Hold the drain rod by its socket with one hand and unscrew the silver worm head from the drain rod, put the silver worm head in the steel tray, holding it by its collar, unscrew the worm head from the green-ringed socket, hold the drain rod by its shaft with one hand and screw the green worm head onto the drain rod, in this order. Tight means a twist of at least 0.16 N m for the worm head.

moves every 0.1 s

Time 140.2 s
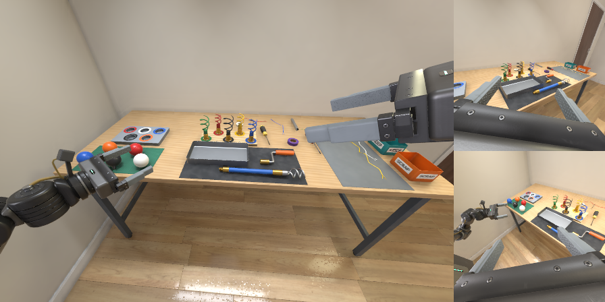C538 R537528309435549558565496576110e642510263 L435579345562507578577515438110e362613252

hold
B504500497
B514500491
B527500482
B539499473
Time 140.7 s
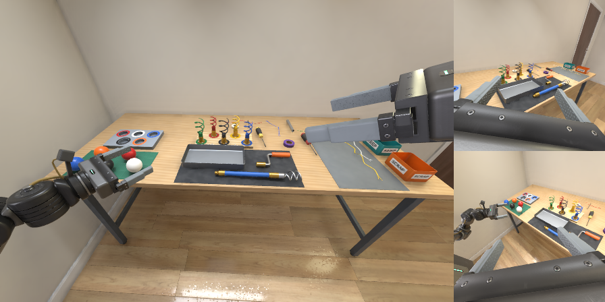C537 R537528309435549558565496576110e642510263 L435579345562507578577515438110e362613250

L502502505 B549498465
R502501502 B557498461
B560498461
B560498460
B558498460
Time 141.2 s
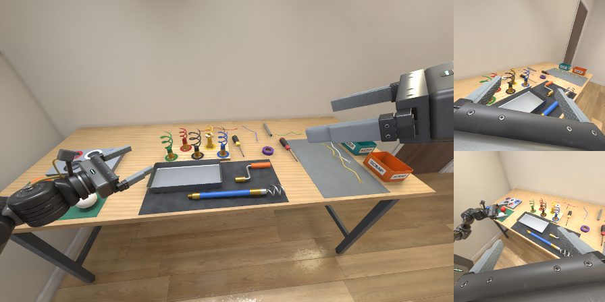C538 R537528309435550558565496576110e641510261 L435579345562507578577515438110e361612247

B553498464
B545499470
B532499479
B519499487
R498498495 L498498495
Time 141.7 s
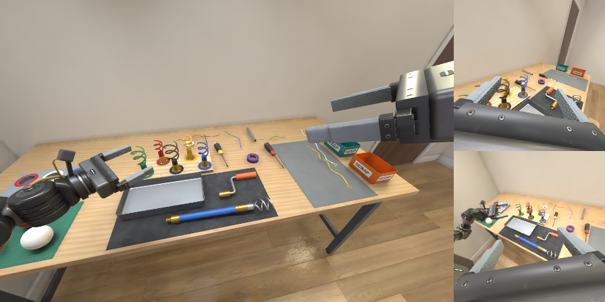C538 R537529309435550557565496576110e642510261 L435579345562507578577515437110e362612251

hold
hold
R500500500
hold
hold
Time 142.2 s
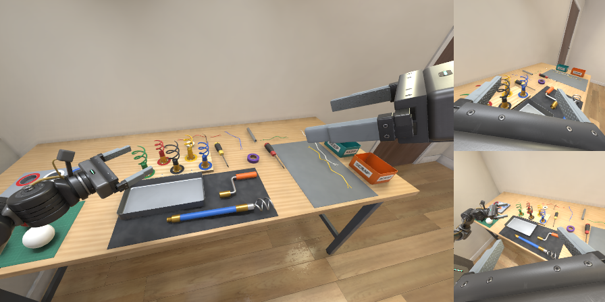C538 R537529309435550558565496576110e642510262 L435579345562507578577515438110e362613252

L500499499
hold
hold
hold
R502509505493502505470 L511506500498502504460 B500500500
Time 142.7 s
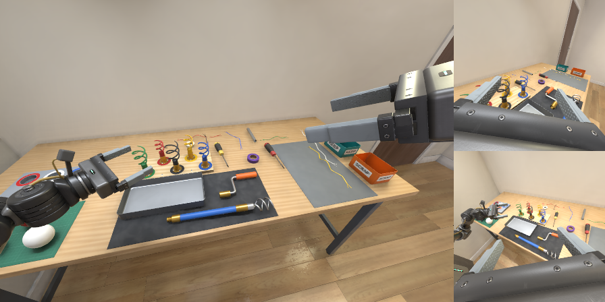C538 R537529309435550557565497576110e642510263 L435579345562507578576515437110e362613252

R504518511486503511500 L522514498495504508460
R507529518479503515500 L534522498492507512460
R510536523475503517500 L542528498490508515460
R510540525470505519500 L547531497489509517465
R510542525465507520500 L547532495489509517500
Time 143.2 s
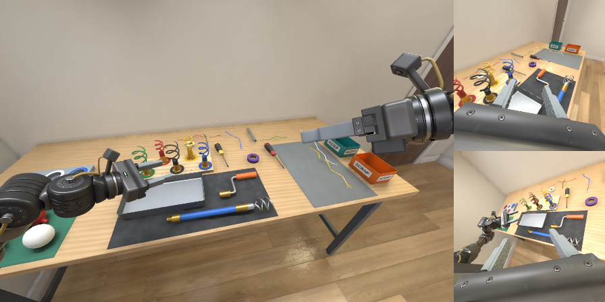C538 R541545319424551541564546561080e648527267 L455592344567534567563521426048e362604271

R510541525459510520500e507533506 L546531495489510517500
R510541525454512520500 L546531494489510518500e531469570
R510541525449515519500 L546530495489510519500e534459569
R510542525446516516500 L544530495489509518500e539456563
R510541525445517513500 L545530495488510518500e548458559
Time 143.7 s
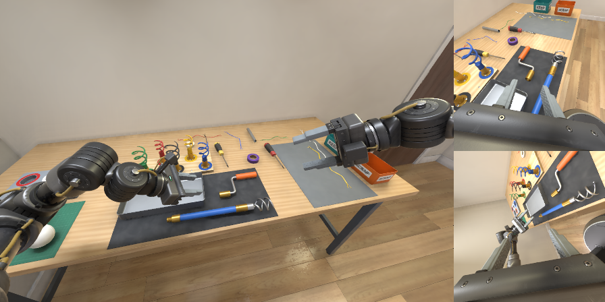C538 R545566332414549516547587484080e649542272 L478608342561564547543522413048e378589305

R510541524443517511500 L544531494488510518500e553458553
R510538523445516508500 L542528494489509517500e554457545
R509535521449514505500 L538526494490508516500e553460536
R508530518454512502500 L533523495491507514500e550465527
R506526515459511500500 L528519496492507512500e544468520
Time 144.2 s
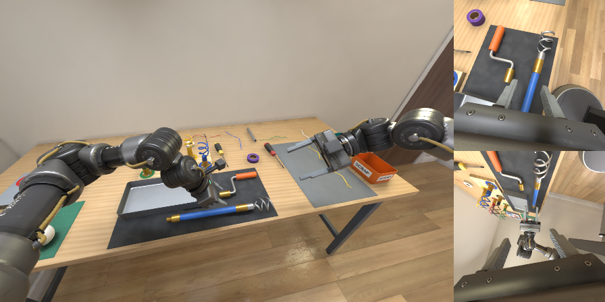C538 R550584343411545494525539412080e642551284 L498622339545585525525515404048e404569326

R505521512465509499500 L524515496494506509500e539474514
R504517510470508499500 L519512497495504508500e534480510
R503512508475507498500 L514509497496503506500e524485507
R502509506479506498500 L510507498497502504500e518489504
R501505503488504498500 L505503499e508493502
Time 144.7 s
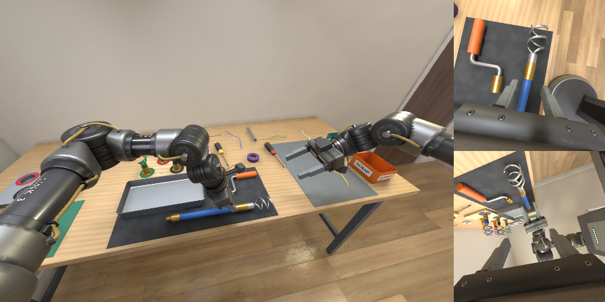C538 R552591347410542485513493401080e636555292 L506626338537592516517510402048e420559331

R499501501496502499500 Le504497500
R499501499
hold
hold
hold
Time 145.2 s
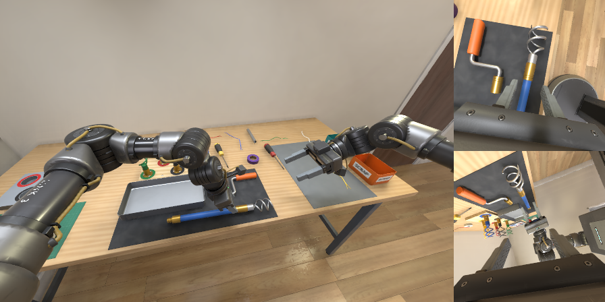C538 R552593348411542485512492401080e635556293 L506628338537592516517510402048e421560331

L500500500
R501499500495503499500 L503504501
R502499500485507498500 L508512503500501500500
R503500501472513496500 L512520505
R503501502460519494500 L514524507
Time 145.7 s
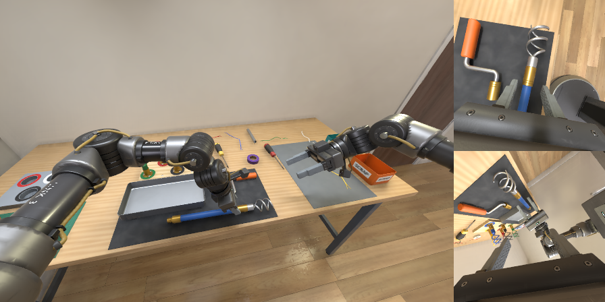C538 R553593348410542486499465406080e635557293 L510634340537592515516510402048e423563332

R503501502453522492500 L513524506
R502500501450523492500 L510520504
R502499500455521493500 L507516503
R501499500464517494500 L505512502
R501500500476511496500 L503508501
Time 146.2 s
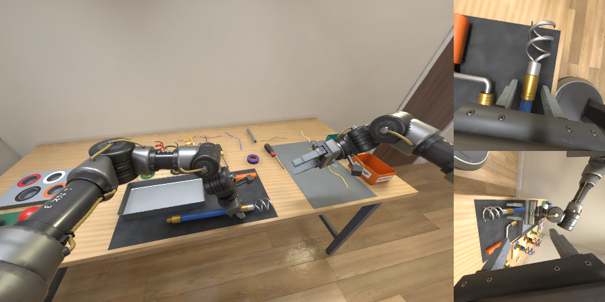C538 R554593348411543486466415460080e634561294 L514643342537592515516510402048e428570331

hold
hold
R500499500500500500500
hold
R500500500 L500500500500500500462
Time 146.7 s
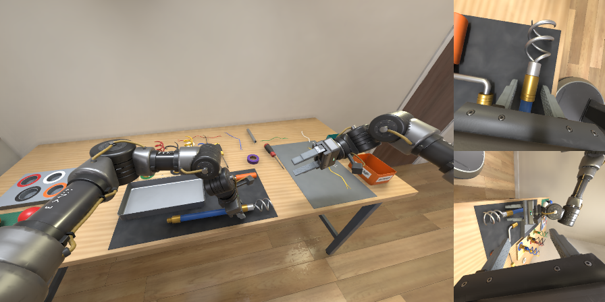C538 R554593349411542485464413466080e633562295 L514643342537592516516510402048e428571331

hold
hold
hold
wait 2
L500498500501500499500
L499489500501500495500
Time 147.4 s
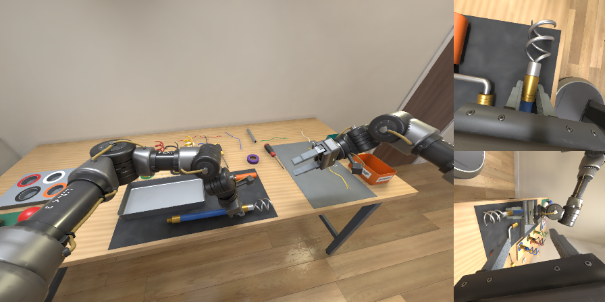C538 R554593348411542485464413466080e633562295 L514643342537592516516510402027e428571331

L498477500502500490500
R499499499 L496466499503500485500
R497500499498501500500 L493460498503500483500
R490504498489506498500e500506501 L492461498503500484500
R482508496478511496500e497514503 L492466499503500486500
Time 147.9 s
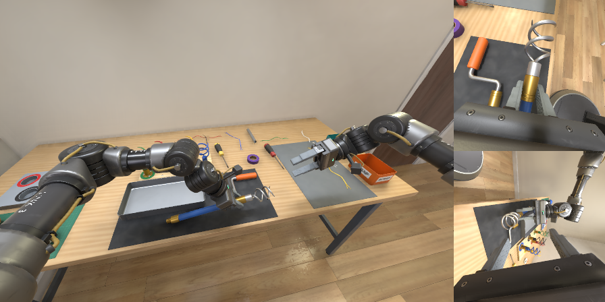C538 R553594348411542485463411472080e633563295 L512628342557580520519511402027e411571328

R478510496465517494500e493520504 L492471499502500488500
R479510496456521494500e492522505 L492476499502500490500
R483508497459520494500e493518504 L494482499501500493500
R488505498468515495500e493513503 L496488499501500495500
R494503499482508497500e496505501
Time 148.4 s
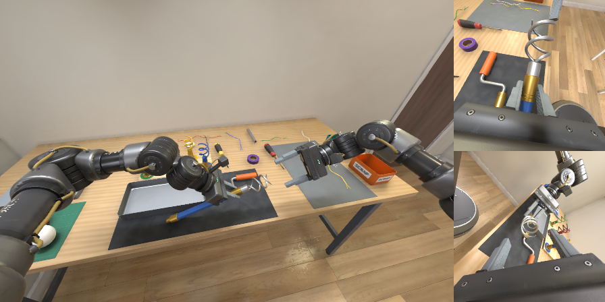C538 R544598347411543486455420541080e630572296 L509617341568570522521511403027e399571324

R498501500493503499500e498502499 L499497499
R500500499499501500500
hold
hold
R500499500
L500499500
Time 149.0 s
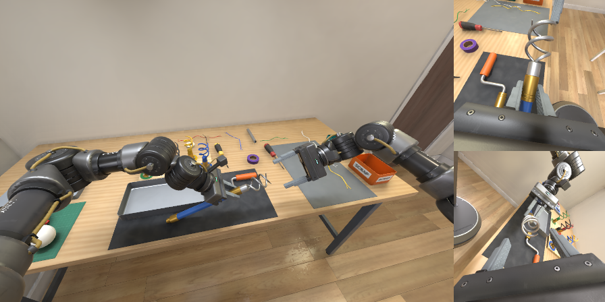C538 R543598347411542486456423547080e629572296 L508617341569569522521511403027e399572323

R495501499501499500500
R486504498503499501500
R476508496504498501500
R469512495504498501500
R467514495
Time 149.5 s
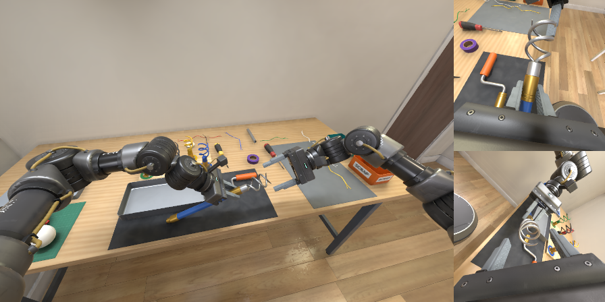C538 R533602345410542485456421542080e626576298 L508617341569569522521511403027e399571323

R470514495
R474511495501500500500
R479509496
R484507497500500500500
R488505498499500500500
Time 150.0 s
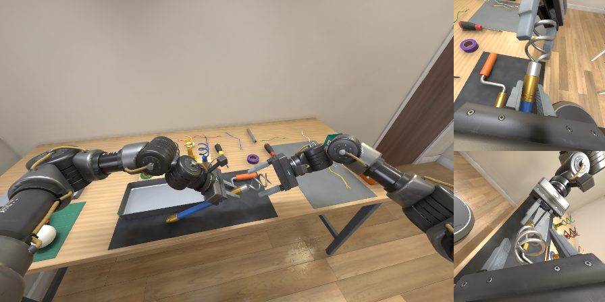C538 R522607343411542485456421542080e620582301 L508617341569569522521511403027e399571324

R492503498499501500500
hold
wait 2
R500500500500500500460
R500500500500500500460
R500500499500500500460
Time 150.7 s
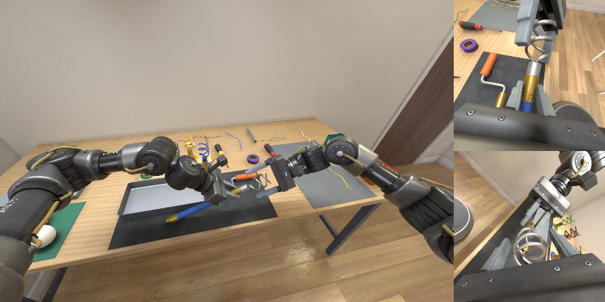C538 R520608343410542486456421543080e619584301 L508617341569569522521511403027e399571323

R500499499
R500499499500500500460
R500500500500500500470
hold
hold
R500499500504498501500
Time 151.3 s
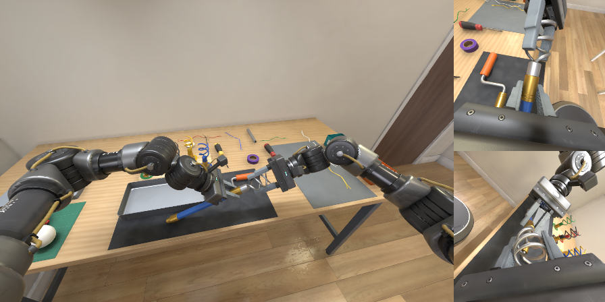C538 R520608343410542486456421543048e619584301 L508617341569569522521511403027e399571323

R500499499511494502500
R500499499521490503500e504492500
R500499499531485505500
R500499500541481506500
R500499500550476508500
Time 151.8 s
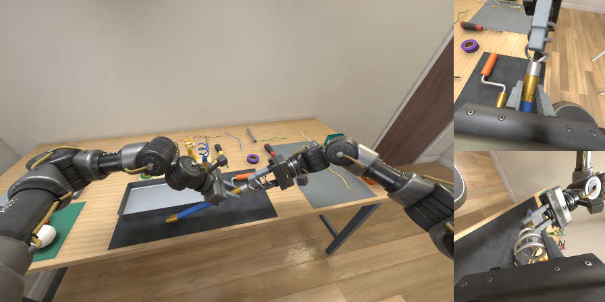C538 R520608343410542486458409499048e621581301 L508617341569569523521511403027e399571323

R501500500555474508500
R501500500558473509500
R501500500558473509500e505485500
R501499500558473509500
R500499500558473509500
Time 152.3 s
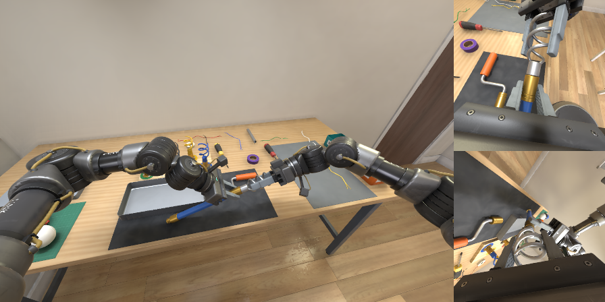C538 R521608343410541485494454411048e623575301 L508617341569569523521511403027e399572323

R500500500558474509500
R500499500557474509500
R500499500558474509500
R500499500558474509500e503485501
R501500500558474509500
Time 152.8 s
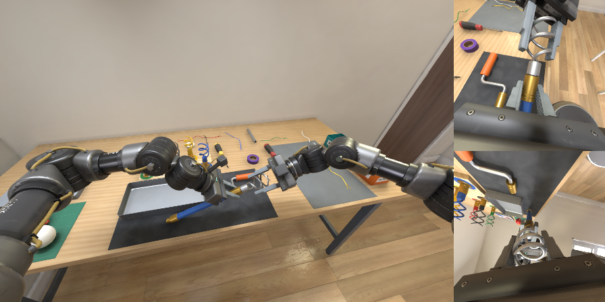C538 R521608343410542485537551422048e624568302 L508617341569569523521511403027e399572323

R501500500558474509500
R501499500558474509500
R500499500558473509500
R500499500558473509500e500486501
R500499500557473509500
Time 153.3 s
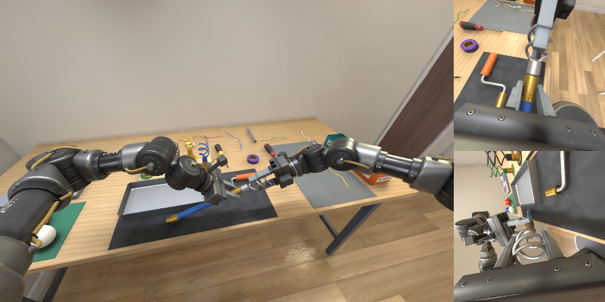C538 R521608343410542485538590522048e624562302 L508617341569569523521511403027e399571324

R500500500557474509500
R500499500557474509500e499486502
R500500500557474509500
R501499500558473509500
R501500500557473509500
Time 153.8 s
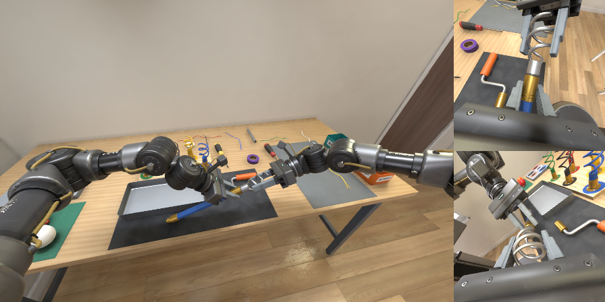C538 R521608343410542485497527596048e624555303 L508617341569569523521511403027e399571324

R502499500558473509500
R502499500557474509500e497483502
R502498500545479507500
R502498501524489503500
R501499501508497501500
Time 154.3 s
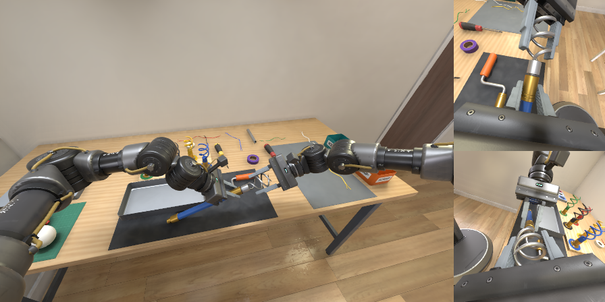C538 R521608343411542485463449577048e622550304 L509617341569569523521511403027e399572323

hold
hold
R500500499500500500500
hold
hold
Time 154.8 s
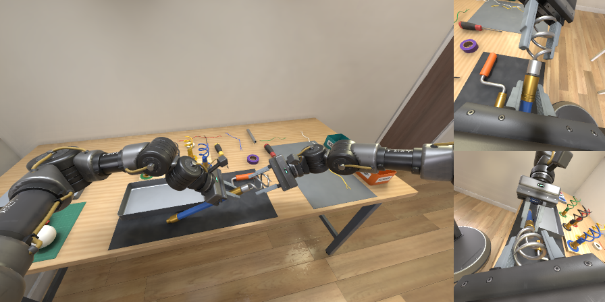C538 R521608343410542485463447576048e622550304 L509617341569569522521511403027e399572323

R500499500
hold
R500500499500500500500
R500500499
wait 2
R501499500499501500517
R502498501498501499500
